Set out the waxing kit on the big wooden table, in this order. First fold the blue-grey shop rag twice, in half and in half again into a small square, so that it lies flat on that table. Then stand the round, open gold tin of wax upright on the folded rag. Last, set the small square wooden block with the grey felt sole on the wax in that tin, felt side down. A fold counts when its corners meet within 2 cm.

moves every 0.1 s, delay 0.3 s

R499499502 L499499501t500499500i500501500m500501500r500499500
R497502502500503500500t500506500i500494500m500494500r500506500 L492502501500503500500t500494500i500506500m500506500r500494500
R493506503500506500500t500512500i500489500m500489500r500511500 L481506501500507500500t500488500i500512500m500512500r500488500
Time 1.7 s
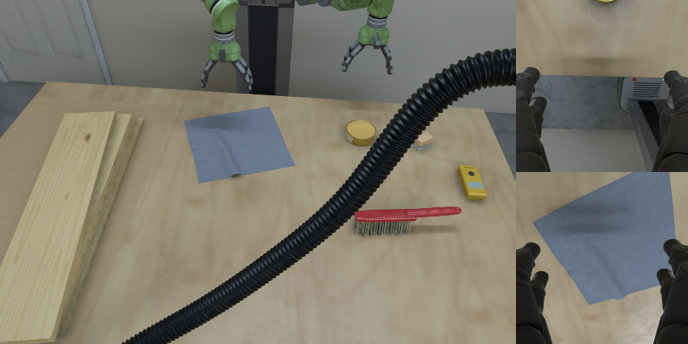C545 R474682529500600500599500490126t518426647i518574647m482574647r482426647e462636603 L590682553500600500401500510126t518574647i518426647m482426647r482574647e564646621

R489511504500510500500i500489500m500489500r500511500 L470511501500511500500t500488500i500512500m500512500r500488500
R486513504500513500500t500509499i500489499m500489499r500511499 L462514501500514500500t500491500i500511500m500511500r500489500
R484517504500516500500t500506500i500489500m500489500r500511500 L456517501500517500500t500494500i500511500m500511500r500489500
R483519504499518500500t500506500i500489500m500489500r500511500 L453518500500518500500t500495500i500511500m500511500r500489500
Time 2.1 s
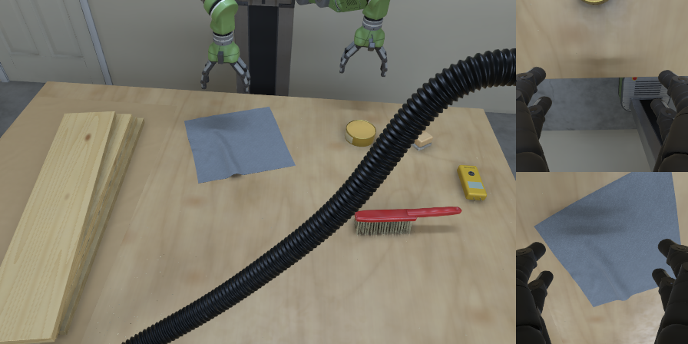C545 R472684529500600500598500481111t518437647i518564647m482564647r482436647e461639604 L583685553500600500402500520111t518563647i518437647m482437647r482563647e561648622

R481520505499519500500t500506500i500488500m500488500r500512500 L452520500500518500500t500495500i500511500m500511500r500489500
R481520505500519500500t500506500i500489500m500489500r500511500 L452519500500518500500t500494500i500511500m500511500r500489500
R481521505500520500500t500507500i500489500m500489500r500511500 L452520501500518501500t500493500i500511500m500511500r500489500
R481521505500520500500t500508500i500488500m500488500r500512500 L453519501500519501500t500492500i500511500m500511500r500489500
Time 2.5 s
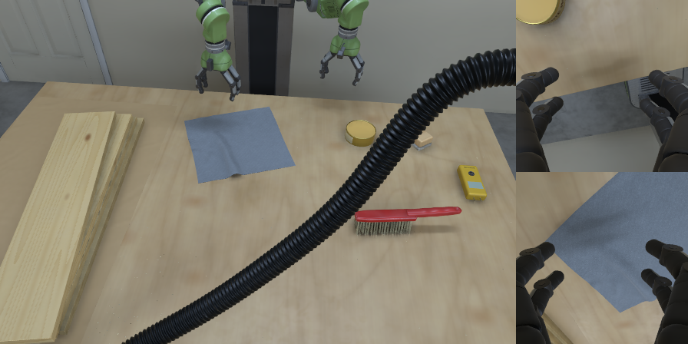C545 R465692530500600500590500457091t518444647i518551647m482551647r482449647e457647606 L564693552501600500410501544091t518556647i518449647m482449647r482551647e554655625

R481521505500520500500t500509500i500488500m500488500r500512500 L453519500500519501500t500491500i500512500m500512500r500488500
R481520505500520500500t500509500i500488500m500488500r500512500e495509501 L453519500500518501500t500491500i500512500m500512500r500488500e485518496
R481521505500520500500t500509500i500488500m500488500r500512500e495501502 L453519500500518501500t500491500i500512500m500512500r500488500e485516496
R481521505499520500500t500510500i500489500m500489500r500511500 L453519500499518500500t500490500i500512500m500512500r500488500
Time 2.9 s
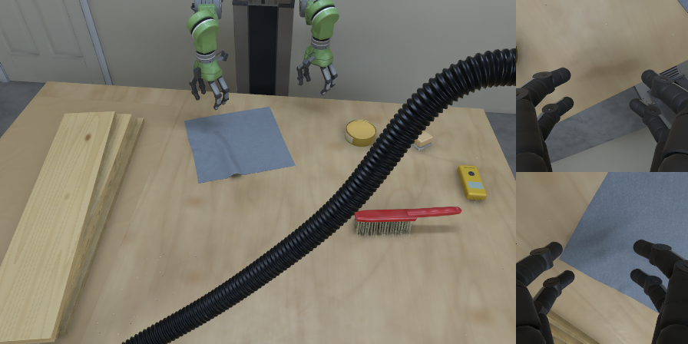C545 R457701532500600500574500432068t518453647i518538647m482538647r482462647e453655608 L544701552500600500426500567069t518547647i518462647m482462647r482538647e547661626

R482520505499519500500t500512500i500494500m500494500r500506500 L453518500499518500500t500488500i500506500m500506500r500494500
R483519505500518500500t500512500i500495500m500495500r500505500 L453519500500518501500t500488500i500505500m500505500r500495500
R485516504500516500500t500512500 L456518500500518501500i500502500m500502500r500498500
R487515504499514500500t500506498i500488497m500488497r500512497 L460517500500516501500t500494498i500512497m500512497r500488497
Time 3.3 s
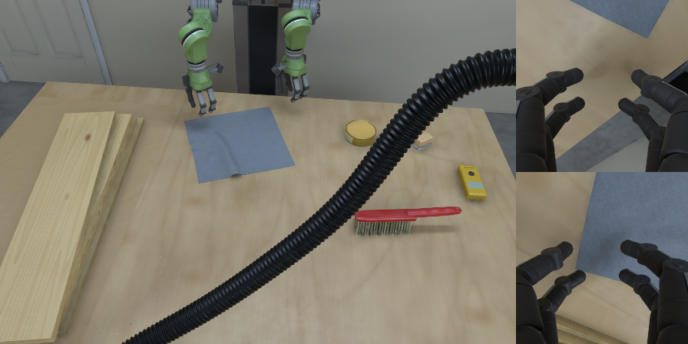C545 R449711534500600500551500414044t518465647i518525647m482525647r482475647e450659610 L524710551501600500446500584044t518535647i518475647m482475647r482525647e540667624

R490512504499511500500t500502500i500499500m500499500r500501500 L466514501499513501500t500497500i500501500m500501500r500499500
R492509503500509500500t500501500 L473510501499510500500t500495499i500505499m500505499r500495499
R495504502500506500500 L484506501500507500500t500498501i500495501m500495501r500505501
L494502501500503501500
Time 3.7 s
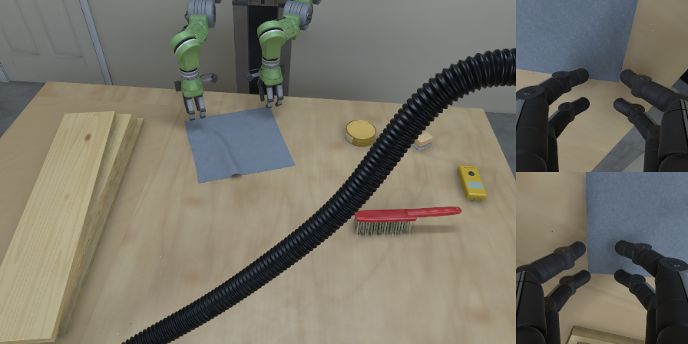C545 R443718535500600500531500405026t518476646i518518645m482518645r482482646e447664612 L506717551500600500468500595028t518525646i518482646m482482646r482518646e534670622

Rt500501500
R501499501 L501499501
hold
R501500501 L501500501
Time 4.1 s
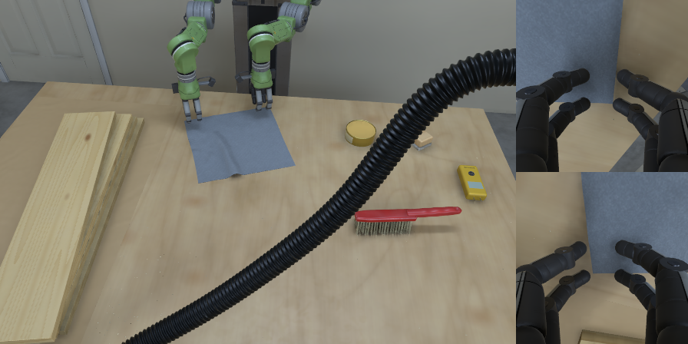C545 R442719535500600500526500403030t518477646i518522647m482522647r482478647e447664612 L501719551500600500474500596030t518523647i518478646m482478646r482522646e532670621

R501502500500499501500 L501503501500501500500
R502504500500498501500 L501504501
R502504500500498500500 L501504500
R501504500500498500500 L501504500
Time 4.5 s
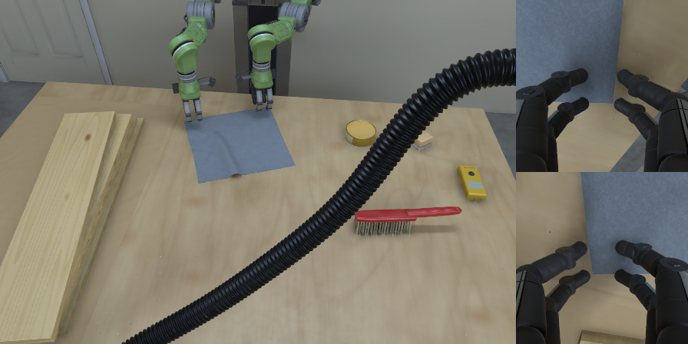C545 R442720535500600500527500404029t518477646i518522647m482522647r482478647e447664612 L502720551500600500474500597030t518523647i518477646m482477646r482523647e532671621

R501504500 L501504501
R501504501 L501504501500501500500
R501504501 L501504501
R500504501 L500504501
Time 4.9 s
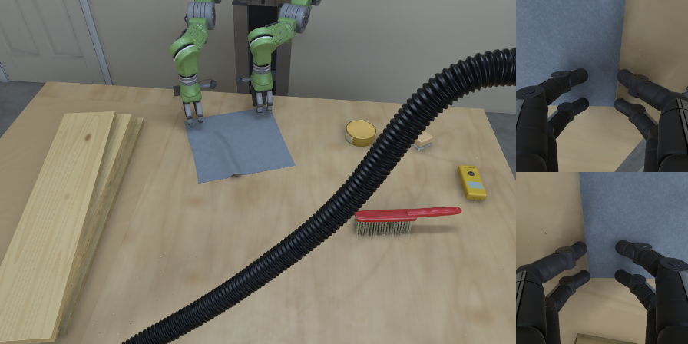C545 R442722534500600500529500404029t518477646i518522647m482522647r482478647e447665611 L502722551500600500475500597030t518523647i518477646m482477646r482523647e532672621

R500504501 L500504501
R500504501 L501504501
R500505502i500501500m500501500 L501505502
R500499501 L500499501
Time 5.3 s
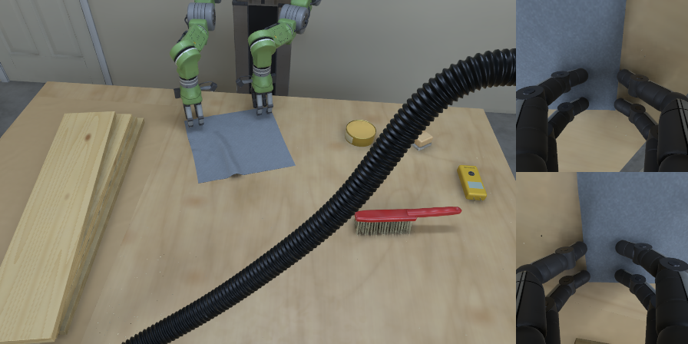C545 R442724534500600500529500404029t518477646i518522647m482522647r482478647e447666611 L502724551500600500475500597030t518523647i518477646m482477646r482523647e532672621

Rr500499500
hold
hold
hold
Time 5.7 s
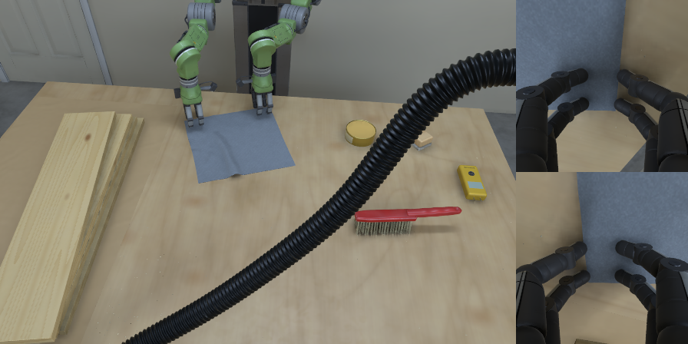C545 R442724534500600500529500404029t518477646i518523646m482523647r482478647e447666611 L502724551500600500475500597030t518523647i518477646m482477646r482523646e532672621

hold
R500500502 L501500502
R500501502 L501501501
R501502502 L501503501
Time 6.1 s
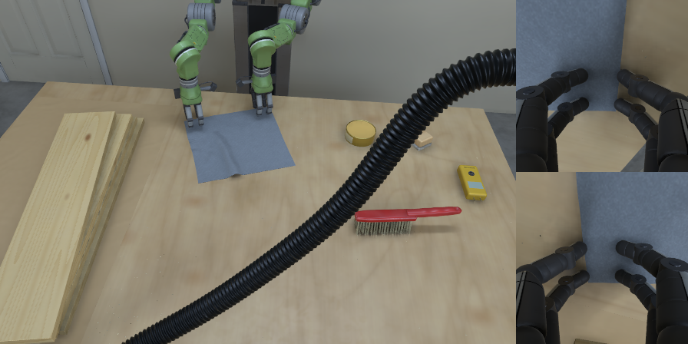C545 R442724534500600500529500404030t518477646i518523646m482523647r482477647e447666611 L502724551500600500475500597030t518523647i518477646m482477646r482523647e532672621

L501504501
R500503501
R500503501
hold
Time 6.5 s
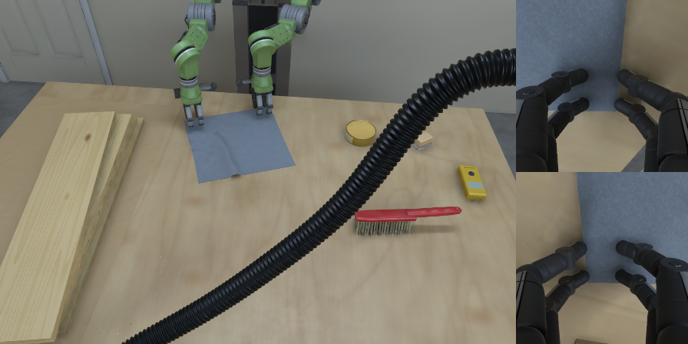C545 R442724534500600500529500404030t518477646i518523646m482523646r482477647e447666611 L502724551500600500475500597030t518523647i518478646m482478646r482523646e532673621

Li500499501m500499501
Ri500501501
Rt500503500i500497500m500497500r500504500 Lt500495500i500503501m500503501r500496501
Rt500504500i500496500m500496500r500505500 Li500504500m500504500r500495500
Rt500504500m500496500 Lt500494500i500505500m500505500
Rt500504500i500496500m500496500r500505500 Lt500494500i500505500m500505500r500494500
R500504501t500504500i500496500m500496500r500505500 L500503502t500494500i500504500m500504500r500495500
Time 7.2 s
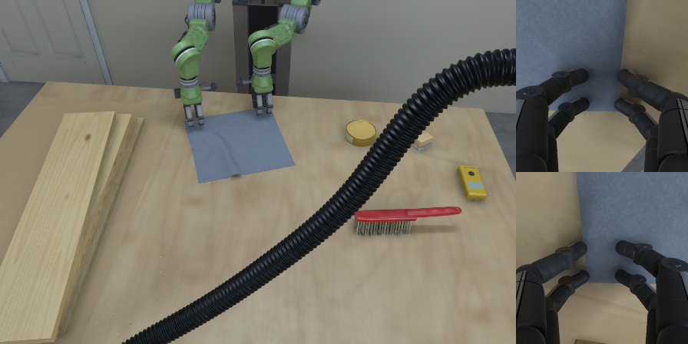C545 R442724534500600499529500404027t518478646i518522646m482522646r482478647e447666611 L502724551500600499475501597027t518521647i518479647m482479647r482522647e532673621

Rt500504500r500505500 Lt500494500i500504500m500504500r500495500
Rt500504500i500497501m500497501r500505500 L500503501500500500500t500494500i500504500m500504500r500495500
R500503502t500504500i500497501m500497501r500504500 Lt500495500i500504501m500504501r500495500
Rt500504500i500497501m500497501r500504500 L501504501t500495500i500504501m500504501r500495500
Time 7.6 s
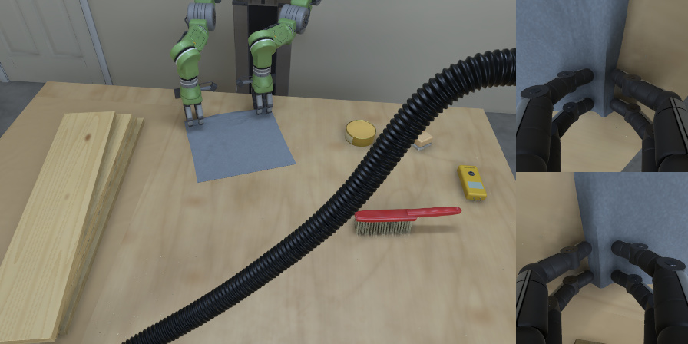C545 R442724534500600500529500404017t518483646i518517646m482517646r482484646e447666611 L502724551500600500475500597014t518514647i518484646m482484646r482516647e532673621

Rt500504500i500496500m500496500r500505500 L501504501t500495500i500504500m500504500r500495500
Rt500504500i500496500m500496500 Lt500495500i500505500m500504500r500495500
Rt500504500i500496500m500496500r500505500 Lt500495500i500505500m500504500r500495500
Rt500504501i500497501m500496501r500505501 Lt500494500m500504501r500495500
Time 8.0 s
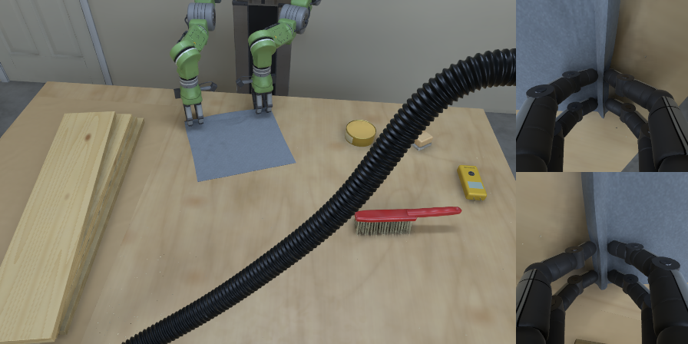C545 R442724534500600499529500404008t518488646i518513646m482513646r482488646e447666611 L502724551500600499475501597003t518508647i518489646m482490646r482511647e532673621

Rt500504501i500497501m500496501 L500504501t500498499i500501499m500505500r500494499
Rt500505500i500496500m500496500r500506500 L500504501i500501499m500507499r500493499
Rt500507499i500494500m500494499r500507499 Lt500494498i500506498m500505498r500494498
Rt500507499i500493499m500493499r500503499 Lt500485493i500520491m500519490r500480490
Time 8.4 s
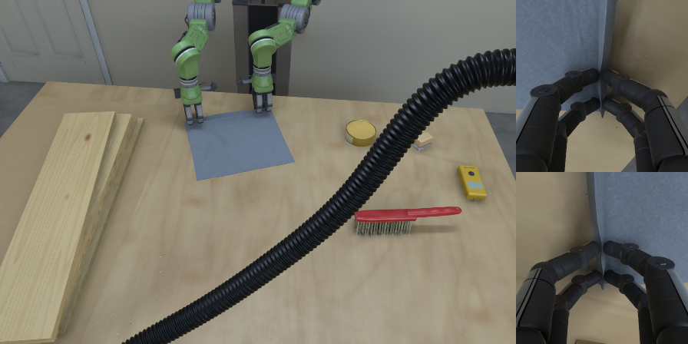C545 R442724534500600499529500404001t518492647i518509647m482509647r482492647e447666611 L502723551500600499475501597000t518505648i518489648m482491648r482508648e532673621

Rt500509496i500489495m500489495r500512494 Lt500476487i500532482m500531481r500469480
R500505501t500519490i500475487m500475487r500527486 Lt500473483i500538476m500536476r500463475
R500504501t500528483i500464476m500464476r500538475 Lt500473483
Rt500529482i500462475m500462475r500540473
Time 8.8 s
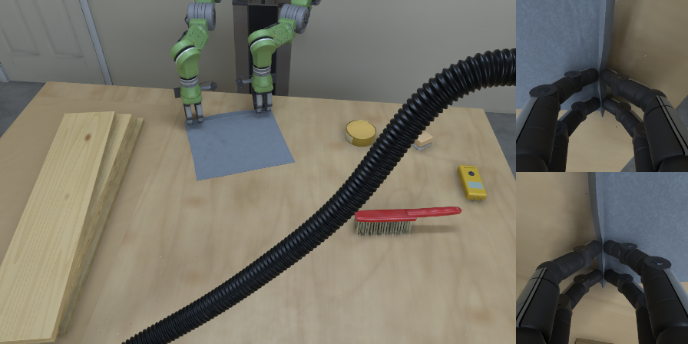C545 R442723534500600500529500404000t518493648i518509648m482508648r482492648e447666611 L502723551500600499475501597000t518504648i518489647m482492647r482507648e532673621

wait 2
R498497510500500500500 L498497510499500501500
R496490519499500500500 L496490519498500502500
R494483525498501500500 L494483525497500503500
R493480528498501501500 L494480528497499503500
